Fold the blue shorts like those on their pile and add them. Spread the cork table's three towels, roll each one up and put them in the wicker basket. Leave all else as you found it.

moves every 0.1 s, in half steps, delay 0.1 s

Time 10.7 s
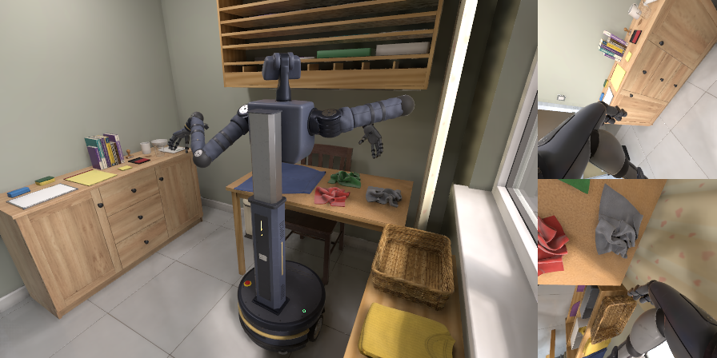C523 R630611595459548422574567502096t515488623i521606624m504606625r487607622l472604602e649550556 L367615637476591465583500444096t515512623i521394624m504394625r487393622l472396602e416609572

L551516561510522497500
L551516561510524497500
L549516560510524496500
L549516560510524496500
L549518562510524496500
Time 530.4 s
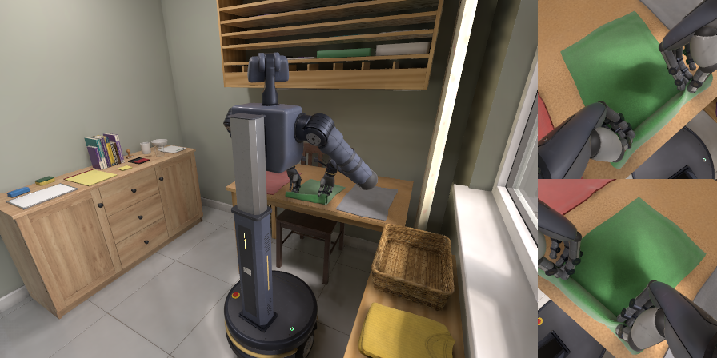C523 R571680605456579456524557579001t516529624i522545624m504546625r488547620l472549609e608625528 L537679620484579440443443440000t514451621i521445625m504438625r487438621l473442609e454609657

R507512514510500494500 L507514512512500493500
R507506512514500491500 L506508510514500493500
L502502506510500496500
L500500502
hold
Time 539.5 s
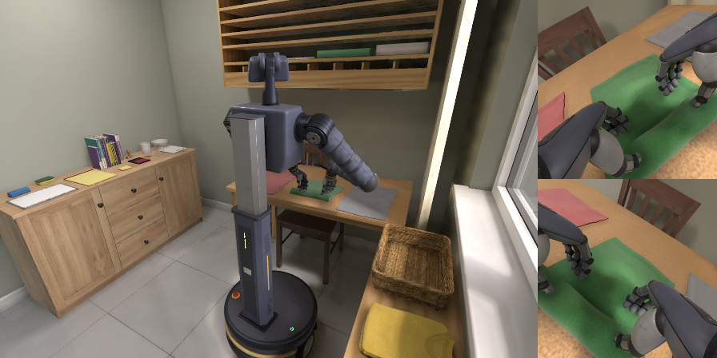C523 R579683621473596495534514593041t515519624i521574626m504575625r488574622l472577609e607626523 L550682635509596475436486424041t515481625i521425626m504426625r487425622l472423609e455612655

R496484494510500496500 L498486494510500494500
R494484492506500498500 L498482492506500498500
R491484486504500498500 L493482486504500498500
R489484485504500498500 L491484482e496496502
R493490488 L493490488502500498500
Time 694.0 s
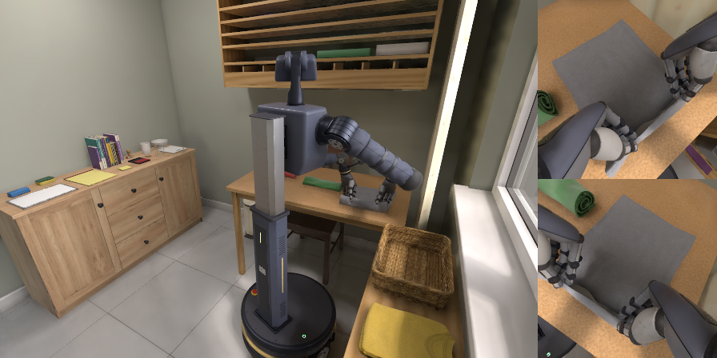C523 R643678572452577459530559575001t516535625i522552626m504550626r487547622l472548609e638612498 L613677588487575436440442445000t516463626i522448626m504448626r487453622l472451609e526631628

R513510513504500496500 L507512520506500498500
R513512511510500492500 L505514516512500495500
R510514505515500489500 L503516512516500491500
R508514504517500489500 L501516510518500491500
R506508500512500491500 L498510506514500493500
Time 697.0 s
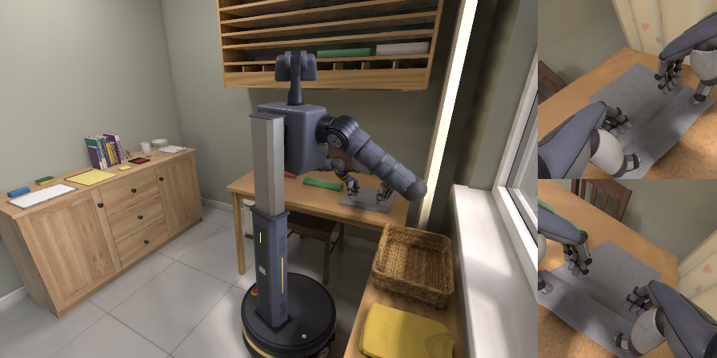C523 R646676577479598506540503592040t515519624i521575625m504574626r487574622l472577609e631613476 L616677593514597482431497428040t515481624i521426625m504426626r488426622l472423609e523633626

R479502471517498489500t500503500m500496500 L480502467518500491500t500499500i500501500m500501500l500504500e497510486
R481510471517498489500t500502500i500499500m500499500 L483510471520500491500t500496499i500501500m500501500
R485522477518498491500t500506499i500497499m500497499 L485522473517500489500t500499500
R487530483518498491500t500501500i500499500m500499500 L487532481517500489500t500497500
R492532490518500491500t500504500i500497500m500498500 L493532488517500489500t500493499i500503500m500502500
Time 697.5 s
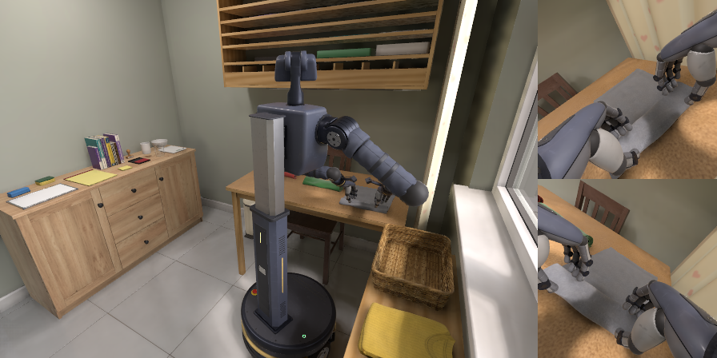C523 R641679571488597521538485591030t515526624i521571625m504570625r487570622l472573609e626612464 L612680586523597498431515429031t515475624i521430625m504430625r488430622l472428609e521636621

R496528496516500491500t500498501i500499501m500500501 L498528494516500491500t500501500i500501500m500501500
R498522500512500493500 L500522500512500493500
R500516500508500496500 L500516502508500496500
R500510500 L500508502m500499500
R500502502502500498500t500499500
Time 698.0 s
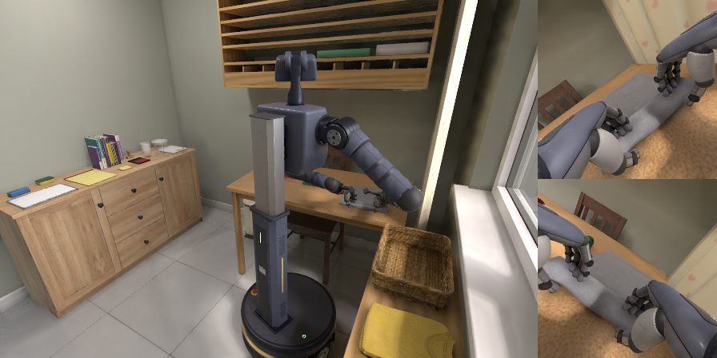C523 R641685570494595532537472589030t515525625i521570626m504570626r487570622l472573609e620615461 L612686586529595509432527431030t515476624i521431625m504431625r488430622l472428609e520639617

Rm500500499
R500500500
Rt500505500i500494500m500495500r500495500l500496500 L500500502502500500500t500497500i500503500m500503500r500504500l500504500
R502502504506500498500t500506500r500494500l500495500 L500500504508500496500t500496500m500504500r500505500l500505500
R504502506512500493500t500506500i500493500m500495500r500494500l500495500 L500502506512500491500i500503500m500504500r500505500l500505500
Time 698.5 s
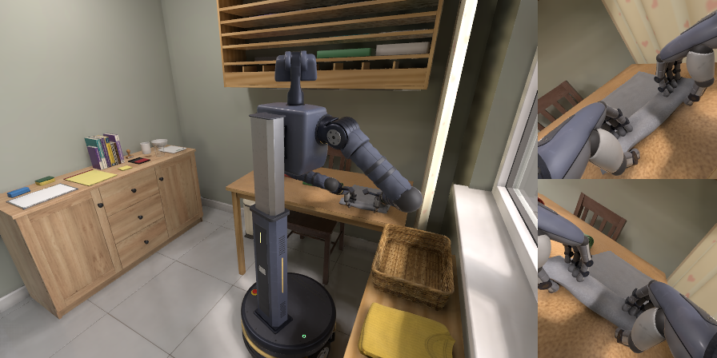C523 R641685571495594533536471588026t515526625i521567626m504568626r487568622l472571609e620616461 L612686586529595511433529432028t515475624i521432625m504432625r488432622l472430609e520639617

R504502504516500491500t500505500i500493500m500494500r500494500l500495500 L500502506514500491500t500497500i500504500m500504500r500505500l500505500e504498500
R502500504512500493500t500505500i500493500m500495500r500494500l500495500 L502500506512500493500t500497500m500504500r500505500l500505500
R504498506496500502500t500505500i500493500m500495500r500494500l500495500 L502498508496500502500t500497500i500504500m500504500r500505500l500505500
R506494508481500511500t500506499i500493499m500494499r500494500l500495500 L503496510481500511500t500497500i500504500m500504500r500505500l500505500
R506494510473500515500t499507499i500492499m500494499r500494499l500495500 L505494512473500515500t499497500i500504500m500504500r500505500l500505500
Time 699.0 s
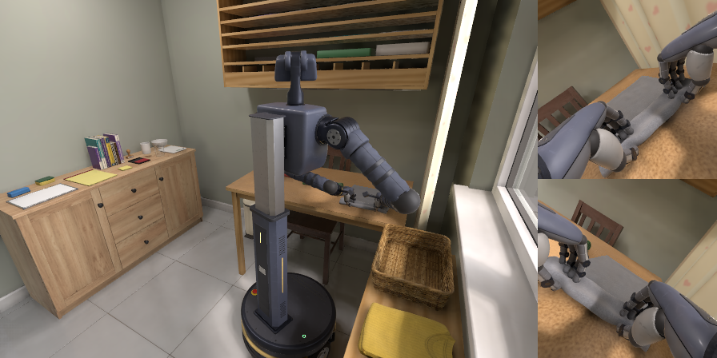C523 R642685572497593538536466587011t516533625i521557626m504560626r487559622l472563609e618617462 L612685588532594514433533433017t516470624i521438625m504438625r488439622l472438609e520638618

R506494510471500515500i500493499m500494499r500494499l501495500 L505494512473500517500t499496500i500504500m500504500r500506500l500505500
R506496508471500515500t499502500i500493499m500494500r500494500l501495500 L504494510473500517500t499496500i500504500m500504500r500506500l500505500
R504496504473500515500t499502499i500494498m500494499r500495500l500495500 L502496506471500515500t500496500i500504500m500504500r500506500l500505500e505490522
R502498504473500515500m500493499r500494500l500495500 L502498506471500515500t500495500i500505500m500505500r500506499l501505500
R502498504473500515500i500497499m500493499l500495500 L502498506475500515500t500494500i500506500m500505500r500506499l501505500
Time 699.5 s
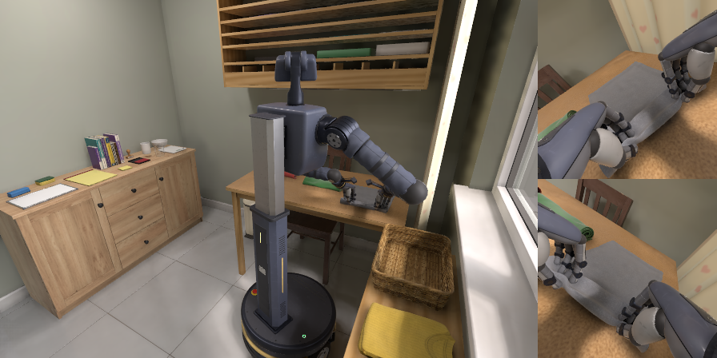C523 R643684573483598512539495592004t515532625i521549625m504553626r487550622l472555609e628613469 L613684589518598489431504428009t515467625i521442626m504444625r488448622l472446609e520636623

R502498504483500511500i500499500m500494500l500495500 L500498502485500511500t500493500i500507500m500505500l500505500
Rt500509498i500497499m501499499 Lt499492499i500508499m500506500l500503500
Rt501514497i499494498m501499498 Lt499496499i500510498m500507499
Rt501518495i499492497m501498498 Lt499493498i500507498m501503498
Lt499487496i499508497m501504497
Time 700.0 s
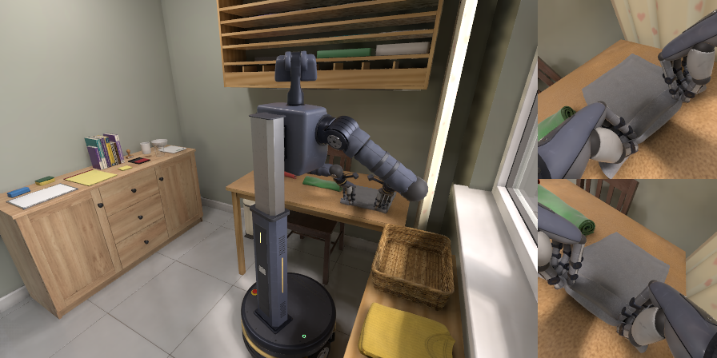C523 R643684573477597502539507592002t515533625i521549625m504550625r487547622l472549609e631613474 L613684589512597480431493428003t516465626i522447626m503448627r488452621l472451609e521635625

Lt500482495i498510497m501504497
Lt500481494i498511496m500505497
hold
R502496502496500502500 L500496504496500502500
R504488508488500505500 L503490510488500507500
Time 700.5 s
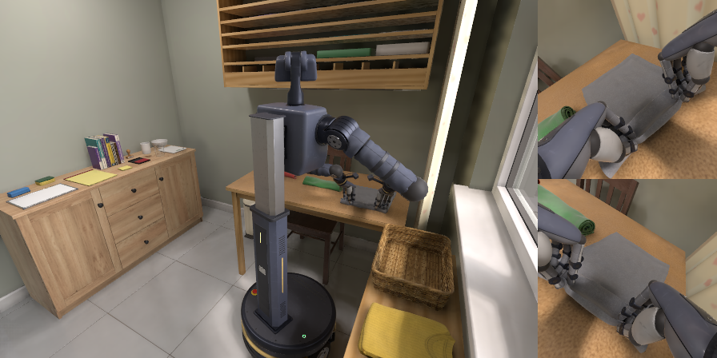C523 R643684573477597502539507592001t515533625i522549625m505550625r487547622l472549609e631613474 L613684589511597479431493428001t516463626i521446627m503447626r488452621l472451609e521635625

R509486514484500507500 L507486516484500509500
R511484517484500509500 L509486520484500509500
R511486519485500511500 L511488519484500509500
R513488521484500509500 L511490521484500509500
R513492523484500509500 L513492523484500509500m501505498
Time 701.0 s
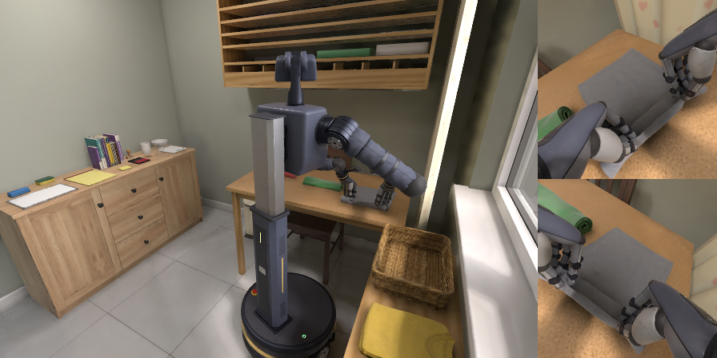C523 R645680577469594489537523590001t515533625i522549625m505550625r487547622l472549609e635612482 L615681593504594466432477430001t516463626i521446627m503448626r488453621l472451609e523633628

R515494525484500509500 L513494527484500509500
R515498525484500509500 L515498527484500509500
R515502525484500509500 L515500527484500509500
R515504525484500509500 L513504523484500509500
R513504523484500509500 L513506523484500509500e516484509
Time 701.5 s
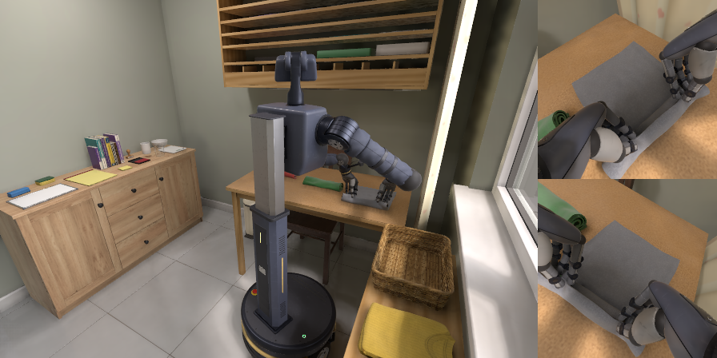C523 R648680583461589475535539585001t515533625i522549625m505549625r487547622l472549609e637613497 L619680599496588452435462435001t516463626i521446627m504448626r488453621l472451609e526630630

R513506521486498507500 L511506521486500509500
R511508519490500504500 L509506520490500506500
R509508514494500500500 L509508516
R506508510 L507508512
R504506506 L502506506
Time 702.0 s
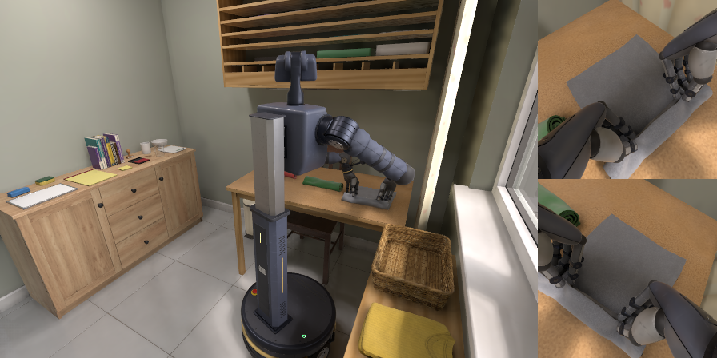C523 R651681588457584467532549581001t515533625i522549625m505549625r487547622l472549609e637612510 L621682604491583445437452439001t516463626i521446627m504448626r488453621l472451609e530627631

R502502502500500500500
hold
hold
R500500500502500500500
R500502504508500496500t501513496i499496498m500501499r500503500l499503500 L502502504506500496500t500487495i500508497m500502498r499497501l499497501
R502504508514500491500t500501498i500509501m499511500r499514502l498513501 L504504506514500491500t500500498i500495500m500491500r499489501l498488502
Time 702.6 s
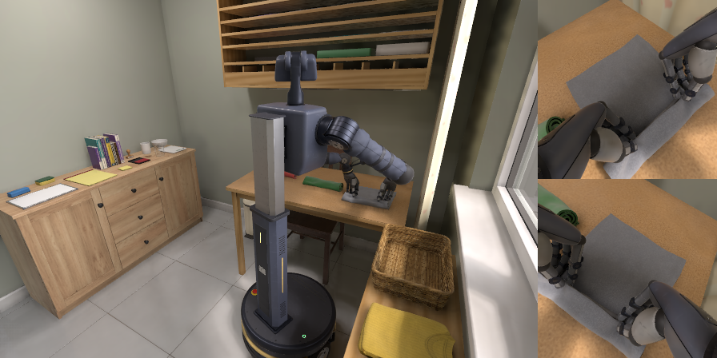C523 R651682589457584467533548581001t515533625i522549625m505549625r487547622l472549609e637612512 L622682605492583445437453439001t516463626i521446627m504448626r488453621l472451609e530627631

R504502506517500489500t500490499i500520501m499520501r499523501l499521501 L504502506519500489500t499514499i500484500m500481500r499479501l499476501
R502502506521500489500t500486500i500523501m500521501r500522500l501520500 L504502504521500487500t499518500i499482499m501484500r500478500l499478499
R502502506525500487500t500486500i499518499r501514499 L506500504523500487500t499518500i500485499m501488499r501485499l502486498
R500500506525500487500t500493500i499511499r501507499l501508499 L506500504523500487500t500508500m500494500r501492499l502493499
R500498504523500487500i500504499l501505499e498502464 L504498504521500487500m500496500
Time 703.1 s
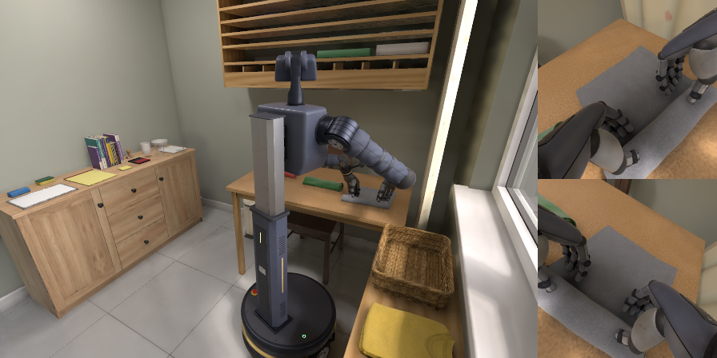C523 R653683591466593483536530588035t515522625i521570626m504572626r487572622l472572610e636615504 L623683607500592460433471432035t515479625i521429626m504430626r487429622l471426610e528628631

R500496504519500489500 L502496502521500487500
R500492502517500489500 L502492500519500489500
R500486502516500491500 L502486498516500491500
R496480496512500493500 L500480496510500494500
R494478492508500498500 L496478492506500496500e500496506
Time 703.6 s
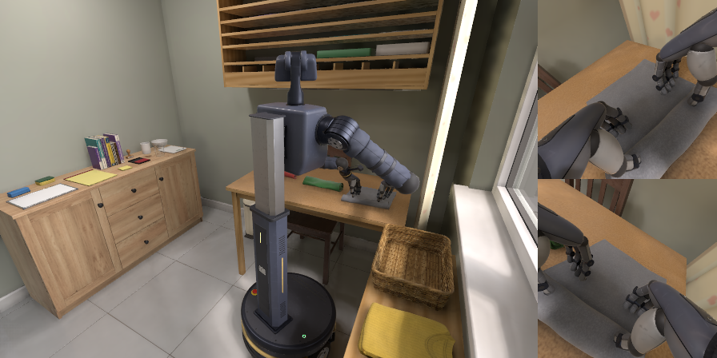C523 R653681593476597500538509592040t515519624i521574625m504574626r487575622l472577609e635615495 L625682608511597478431491429041t515481625i521426626m504426626r487425621l473423610e526629630

R489480485504500498500 L491478484504500498500
R489482481504500498500 L489480481504500498500
R493488486 L491490486
hold
hold
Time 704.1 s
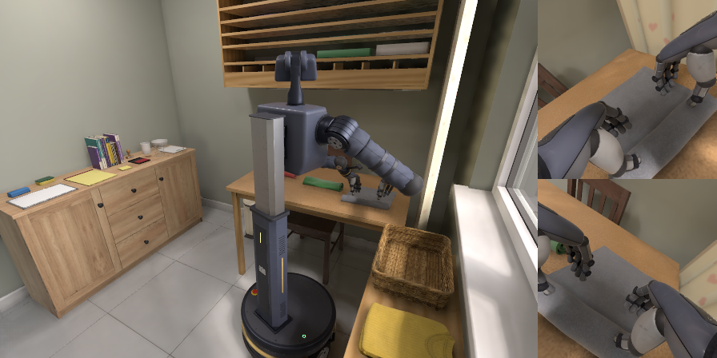C523 R651676589479598505539503592040t515519624i521574625m504574626r487575622l472577609e635614488 L623676604514597482430496428041t515481625i521426626m504426626r487425621l473423610e525629630

hold
R489498483508500496500t500503500i500497500m500498499r500497500l500497500 L491498482508500496500t500498500i500501500m500501500r500503500l500503500
R478496463515500489500t500506499i500498500 L480496463518500491500t500493499i500504499m500502499
R474500453519500487500t500503500i500498500 L476500453521500489500t500497500i500503500m500503500r500502500l500501500
R476508457521500487500t500503500m500499500 L478508457521500487500t500496500i500502500m500501500l500501500
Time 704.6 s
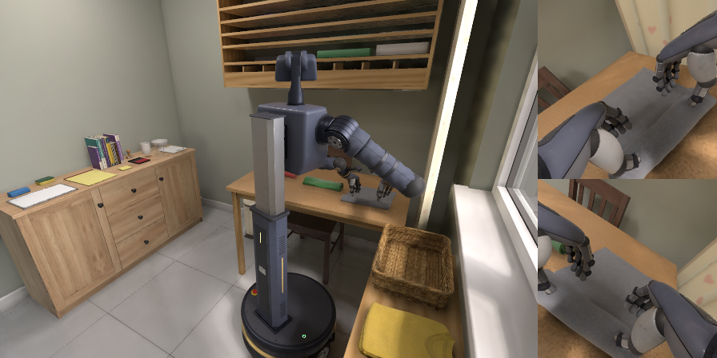C523 R649676586483598510539497592036t515521624i521572625m504572625r487572622l472574609e633614481 L621677601516598488430503428037t515479624i521427625m504426625r487428621l473425610e524631629

R482522469521500487500t500499500m500501500 L482522469521500487500t500501500m500501500
R487530481521500489500t500499500m500499500 L487530479519500487500e493514480
R494532490519500489500 L493530488519500489500
R498528494517500489500 L498526494519500489500
R498522498514500491500 L500522498514500491500
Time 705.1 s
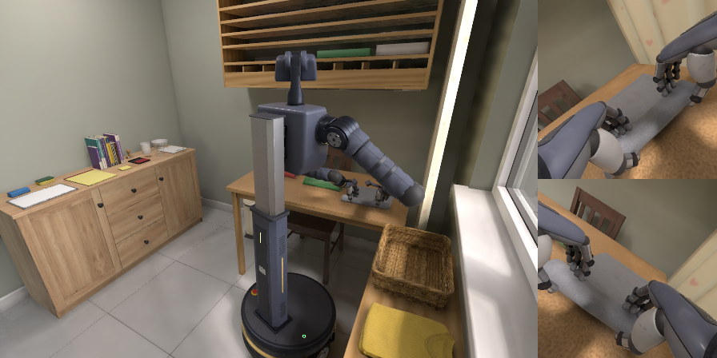C523 R646681579494595529537475589034t515522624i521571625m504571625r487572622l472574609e625616469 L617682594528596507432525431034t515478624i521429625m504428625r487428621l473426610e522636623

R500516500510500494500 L500516500510500496500
R500508502 L500508502
hold
hold
hold
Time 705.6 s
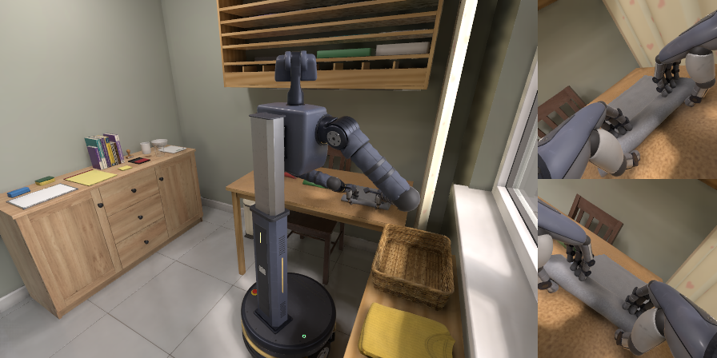C523 R646685579499593536536466587034t515522624i521571625m504571625r487572622l472574609e622619468 L617685595532594515433533433034t515478624i521429625m504428625r487428621l473426610e522637620

R502500502508500496500t500504500i500496500m500496500r500495500l500495500 L500502504508500496500t500496500i500505500m500505500r500505500l500504500
R504502506516500491500 L500502508516500491500
R504504506517500489500t500504500i500495500m500496500r500495500l500495500 L500502506517500489500t500496500i500505500m500505500r500505500l500504500
R504500504514500491500t500504500i500495500m500496500r500494500l500495500 L500502504514500491500t500496500i500506500m500505500r500505500l500505500
R502498504498500502500m500496500l500495500 L502498506496500502500m500505500r500505500l500505500
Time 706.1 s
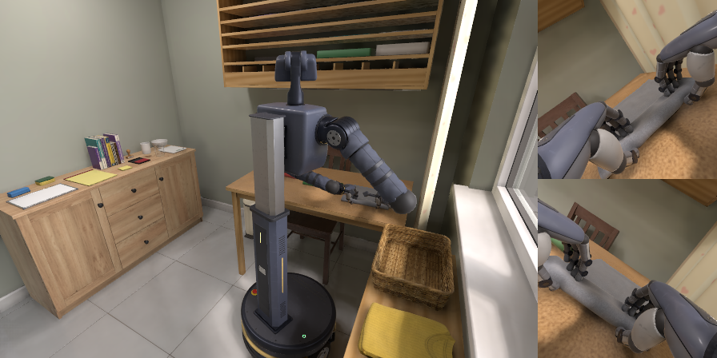C523 R647685581504589546533455583025t515526624i521567625m504567625r487566622l472568609e619621468 L618685596537590524436544437024t515473624i521434626m504434625r487434621l473430610e522637619

R506494508481500511500t500504500i500495500m500496500r500494500l500495500 L504494510481500511500t500496500i500506500m500505500r500505500l500506500e501490520
R506492510473500515500t500504500i500495500m500496500r500494500l500495500 L505492512473500515500t500496500i500506500m500505500r500505500l500506500e501488526
R506494510471500515500t499504500i500495500m500496500r500494500l500495500 L503494512473500515500t500496500i500506500m500505500r500505500l500506500e501488524
R506494508471500515500t499505500i500494500m500496500r500494500l500495500 L503494510473500515500t500496500i500507500m500505500r500505500l500506500
R506494506473500515500t499506500i500494500m500495500r500494500l500495500 L503494510471500517500t499495500i500507499m500505500r500505500l500506500
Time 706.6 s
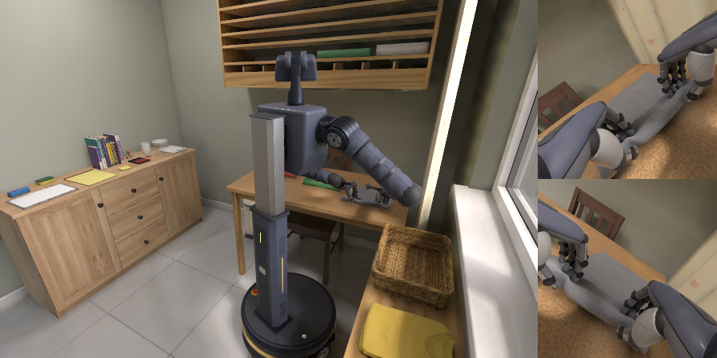C523 R648684582494596528537476590016t516530625i521561626m504561625r487557622l472560609e626617472 L618684598527596506432524431013t516469625i521442626m504441626r487442622l472440610e522635623

R504496506473500515500t500507499i500493499m500495500r500494499l500495500 L504496508471500517500t499494500i500508499m500506500r500505500l500506500
R504496506473500515500t499508499i499491499m500495500r500494499l501495500 L504496506475500515500t499493499i500508498m500506499r500505500l500506499
R502496502483500511500t499506499i499491499m500495500r500494500l501495500 L500498504484500509500t500491499i499508498m500507499r500505500l500506499
Rt499503499i499491498m500494499l500495500 Lt500495499i499504499m500507499r500505500
R500500498i500495498m500494499l500496500 Lm500507499r500505500
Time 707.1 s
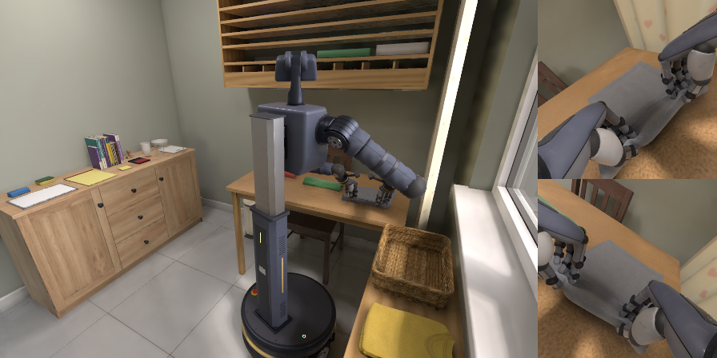C523 R648683582482598508538499592009t516532626i521555627m504555626r487549622l472552609e633613480 L619683599516598486431501428007t515469626i522447626m504447627r487449622l472449609e523633627

Rm500493499 Lt500489497i499506498m500503498
Lt500483496i499509497m500503497
Rt499507499i499496499m500498499 Lt501479494i499511496m500504497
Rt500513497i499494498m500498498
Rt500517495i499491497m500496497
R500498496t500518495i499490497 L498500498
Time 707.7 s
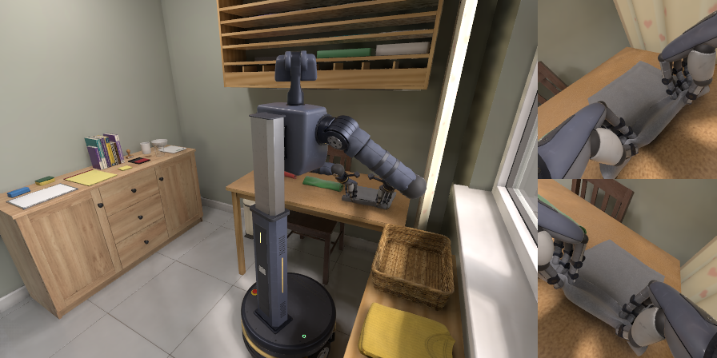C523 R648683582482598508538499592008t516530626i521554626m504553626r487547622l472549609e633613481 L619683598516598486431501428005t515467626i521448626m503448626r487453622l472451609e523633627

R498498492 L494498492
R493498484 L489498485
R489496479t500516495m500494497 L487498481
R489496475 L485498477
R487498473 L483498473
